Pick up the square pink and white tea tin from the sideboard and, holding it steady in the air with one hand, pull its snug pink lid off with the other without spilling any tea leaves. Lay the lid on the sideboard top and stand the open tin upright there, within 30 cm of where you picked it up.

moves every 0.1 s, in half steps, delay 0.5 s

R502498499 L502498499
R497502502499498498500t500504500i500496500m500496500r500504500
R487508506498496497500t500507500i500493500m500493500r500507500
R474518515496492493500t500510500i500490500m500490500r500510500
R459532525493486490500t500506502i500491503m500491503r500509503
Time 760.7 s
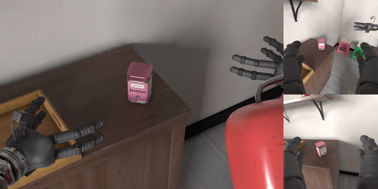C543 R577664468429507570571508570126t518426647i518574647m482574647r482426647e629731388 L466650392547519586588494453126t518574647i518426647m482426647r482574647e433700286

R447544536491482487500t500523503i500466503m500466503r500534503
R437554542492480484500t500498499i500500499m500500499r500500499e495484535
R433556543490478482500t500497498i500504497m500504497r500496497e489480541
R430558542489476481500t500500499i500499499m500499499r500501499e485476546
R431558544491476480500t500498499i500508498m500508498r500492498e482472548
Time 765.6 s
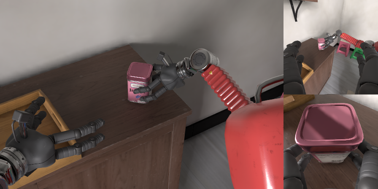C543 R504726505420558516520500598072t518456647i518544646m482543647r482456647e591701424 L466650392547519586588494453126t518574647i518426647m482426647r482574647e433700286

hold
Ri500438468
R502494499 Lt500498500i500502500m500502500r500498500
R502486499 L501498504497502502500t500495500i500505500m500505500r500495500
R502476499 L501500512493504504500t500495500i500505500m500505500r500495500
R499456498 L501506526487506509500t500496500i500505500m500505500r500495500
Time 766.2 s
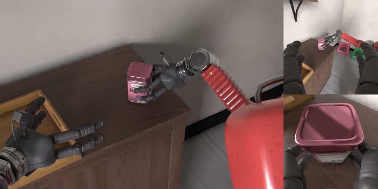C543 R504726504420558516520500598066t519459646i518541646m482540646r482459646e591701424 L466650392547519586588494453126t518574647i518426647m482426647r482574647e433700287

R498438494501498502500 L501510538480508513500t500497500i500504500m500504500r500496500
R493428486501492502500 L501512548477510516500t500497500i500504500m500504500r500496500
R486434476500488500500 L503514551475512520500t500497500i500503500m500503500r500497500
R476444461500482500500e483486504 L502516554473514521500t500499500i500501500m500501500r500499500
R470458448500478500500 L502514554473514521500t500492502i500515502m500515502r500485502
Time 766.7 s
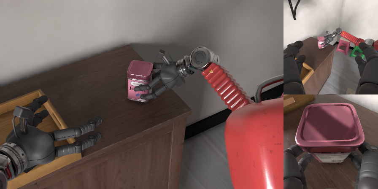C543 R504722504420558517521500598066t519459646i518541646m482540646r482459646e591700424 L466652395549524584587495451121t518569647i518432647m482432647r482568647e431697290

R463472438500472500500 L502514554476512521500t500501500i500500499m500500499r500500499
R461482435500470500500 L502514554476512521500t500497501i500504501m500504501r500496501
R462492436500470500500 L502516554476512521500t500502499i500493499m500493499r500507499
R461494435500470500500 L504516555475512524500
R461492435500470500500e467492491 L505514554478512525500
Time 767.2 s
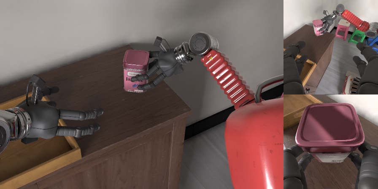C543 R499707497419558507508500600066t519459646i518541646m482540646r482459646e589697426 L466657408552551569581496442111t518564647i518438647m482438647r482562647e427684310

R461492435501470502500 L504514553478514525500
R457492433500470500500 L505516554478514525500
R459494436500470500500 L504516555478512525500
R459492436500470500500 L505516554479512526500
R460492433498470501500 L505516554479514526500
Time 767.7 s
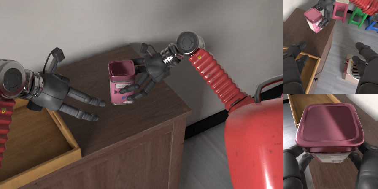C543 R488705479420558485481500598066t519459646i518541646m482540646r482459646e583694425 L466663423546574549574498433111t518563647i518437647m482437647r482563647e431671331

R465492441500474500500 L505516554481514525500e557432563
R469494446500476500500 L506516556482514527500
R478494464500484500500 L505514550483512526500
R487494477500490500500 L505512543487510523500
L503508529491506518500
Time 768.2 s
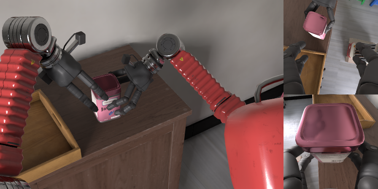C543 R477705462427558464456500590066t519459646i518541646m482540646r482459646e573690423 L467668437532591527565499424111t518563647i518436647m482436647r482564647e442656351

R498494494 L502504518495504511500
L501500509498502504500
hold
L502496499501500502500
hold
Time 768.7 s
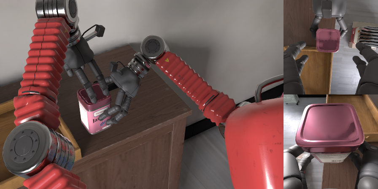C543 R472705453433558454444500583066t519459646i518541646m482540646r482459646e568686422 L467673448516598511557500418111t518563647i518436647m482436647r482564647e458643363

hold
hold
hold
L502496496
L502494496
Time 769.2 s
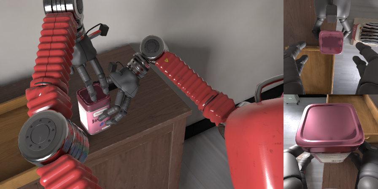C543 R472704453433558454444500583066t519459646i518541646m482540646r482459646e568686422 L467673450513599509556500417111t518563647i518436647m482436647r482564647e464640367

L502494496
hold
hold
R502496499
L502500499t500496500i500502500m500502500r500498500
L502508499t500495500i500504500m500504500r500496500
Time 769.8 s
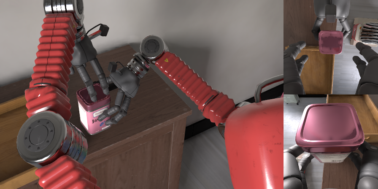C543 R472704453433558454444500583066t519459646i518541646m482540646r482459646e568686422 L467673450513599509556500417111t518563647i518436647m482436647r482564647e464640367

L506522501
L507540503t500497500i500504500m500504500r500496500
L508550504i500504500m500504500r500496500
L508548504499500498500
L507540503t500498500i500504500m500504500r500496500
L506528501500500500500t500498500i500504500m500504500r500496500
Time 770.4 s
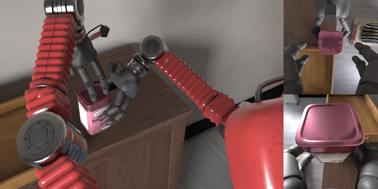C543 R472705453433558454444500583066t519459646i518541646m482540646r482459646e568686422 L468675450513599509556500417104t518559647i518439647m482439647r482561647e463642367

L504516499t500498500i500504500m500504500r500496500
Lt500497500i500504500m500504500r500496500
Lt500497500i500504500m500504500r500496500
Lt500497500i500504500m500504500r500496500
Lt500497500i500504500m500504500r500496500
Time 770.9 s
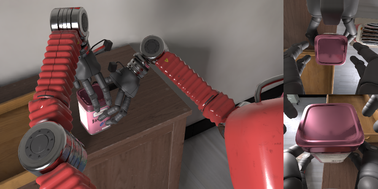C543 R472705453433558454444500583066t519459646i518541646m482540646r482459646e568686422 L469687452513599508556499417096t518556647i518445647m482445647r482555647e463649367

Lt500497500i500504500m500504500r500496500
Lt500496500i500504500m500504500r500496500
Lt500496500i500504500m500504500r500496500
Lt500496500i500504500m500504500r500501500
Lt500497500i500499500m500499500r500501500
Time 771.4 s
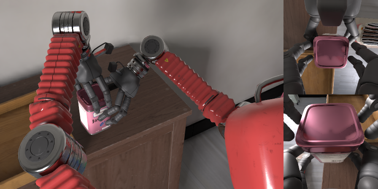C543 R472705453433558454444500583066t519459646i518541646m482540646r482459646e568686422 L469688452513599508556500417087t518552647i518450647m482450647r482550647e463649367

Lt500501500i500501500m500501500r500499500
Lt500484499i500525497m500525497r500474497
Lt500465493i500550485m500551485r500449486
Lt500451484i500566469m500566469r500434470
hold
Li500564470m500564470
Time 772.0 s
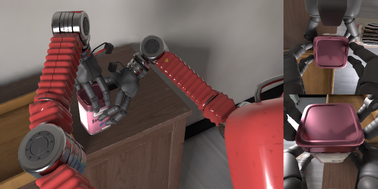C543 R472705453433558454444500583066t519459646i518541646m482540646r482459646e568686422 L469688452513599508556500417080t518548647i518453647m482453647r482548647e463649367

hold
L501494497
L501488497
L501482497
L502478499
L502474499
L502472499
Rt500548481i500436465m500436465r500564466 L501480497
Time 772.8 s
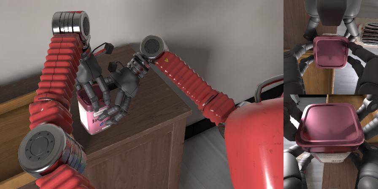C543 R472704453433558454444500583066t519459646i518541646m482540646r482459646e568686422 L469688452513599508556499417074t519545646i518456646m482455646r482545646e463649367

L501480497
L501478497
L499476496
L498476497
L498478497
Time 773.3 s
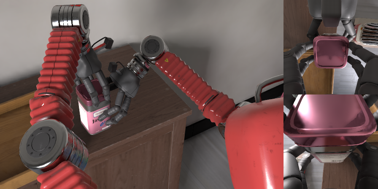C543 R472705453433558454444500583066t519459646i518541646m482540646r482459646e568686422 L469683452513599508556500417074t519545646i518455646m482455646r482545646e464646367

L501480497
hold
hold
L501498497
hold
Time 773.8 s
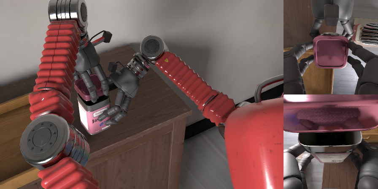C543 R472705453433558454444500583066t519459646i518541646m482540646r482459646e568686422 L469678451513599508556500417074t519545646i518455646m482455646r482545646e465642368

hold
hold
hold
hold
hold
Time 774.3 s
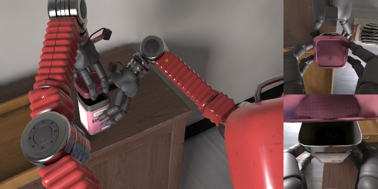C543 R472705453433558454444500583066t519459646i518541646m482540646r482459646e568686422 L469677451513599508556500417074t519545646i518455646m482455646r482545646e465642367

hold
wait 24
R510496508500504500500t500546482i500438468m500438468r500561469 Lt499456486i501561473m501562473r501438474
R523498520500508500500t500540487i500445476m500445476r500555477 Lt499463491i501554481m501554481r501446482
R541500540501514502500t500534491i500452483m500453483r500547484e529524504 L501496502500496500500t499470494i502546487m502546487r502455488
R555500552501520502500t499530493i500457487m500457487r500542487 L500498507502490499500t499474496i502540490m502541490r502460491
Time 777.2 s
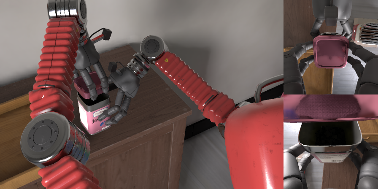C543 R472705453433558454444500583066t519459646i518541646m482540646r482459646e568686422 L469677451513599508556500417074t519545646i518455646m482455646r482545646e465642367

R564502563498526501500t499527494i500460489m500461489r500539489 L498502516505482497500t499477497i502537492m502537492r502463493
R566502566498526501500t500526495i500463490m500463490r500536491 L498510523506474494500t499478497i502534493m502534493r502466494
R564506563500524500500t500524495i500465491m500465491r500534491 L497530528506468494500t500480497i502532494m502532494r502468494
R562512560500524500500t500523496i500466492m500467492r500533492 L497550528507466496500t500480498i502530495m502530495r502469495
R552528552500520500500i500467492r500532493e535522498 L498574523507474496500t500481498i502529495m502529495r502470495
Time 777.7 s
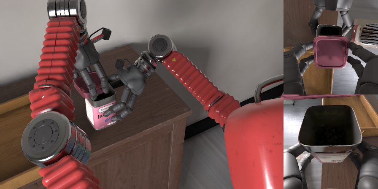C543 R479705461428558462452499588066t519459646i518541646m482541646r482459646e573691423 L469677452513599509559499419074t518545646i518455646m482455646r482546646e466642368

R540542538500516500500t500522496i500468493m500468493r500531493e524522493 L498590516505482497500i502528496m502528496r502471496
R522542522500510500500i500469493m500469493e513518491 L497602507t500482498i502528496m502528496r502472496
R510530508 L498598501i502527496m502527496r502472496
R502514499t500521496r500530493 L501600497i502527496m502527496r502472497
R501502497t500521497r500530494 L502598499t499483499i502527496m502527496r502472497
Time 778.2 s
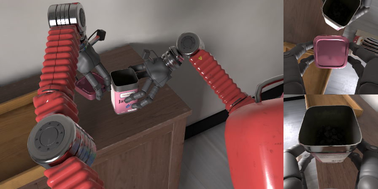C543 R494708477422558477471500596067t518458646i518541647m482541647r482459646e585695426 L468685459514597517576500435075t518546646i518455647m482455647r482546646e467645369

Ri500470494m500470494 L502596499i502527496m502527496r502473497
L502588499i502526496m502527496r502472496
L501566497i502526496m502526496r502472496
L501542497i502526496m502526496r502473496
L501528497i502526496m502526496r502473496
